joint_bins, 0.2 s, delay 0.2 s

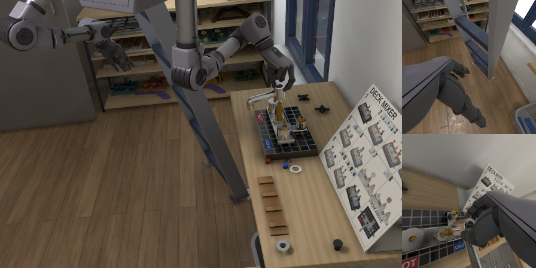R joints -11 -2 109 -40 -102 79, 297 -368 211, -14 -1 -99, 1 -100 1, 28, tips 14 25 124, 22 67 125, 5 70 125, -12 43 56, -28 40 51. L joints -61 5 139 3 -49 58, 158 250 219, 9 -53 -84, -70 -63 33, 96, tips 15 12 123, 26 -105 124, 5 -106 125, -16 -106 122, -40 -102 103. Torso joints 734. Base. Camera -828 -941 867, 63 54 -56, 60 -80 -10

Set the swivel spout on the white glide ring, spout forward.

130 129 118 133 129 128 35 128 128 128 128 128 128 128 128 128 128 128 128 128 128 128 127 129 128 128 129 129 255 128 128 128 128 128 128 128 128 128 128 128 128 128 128 128 128 128 128 128
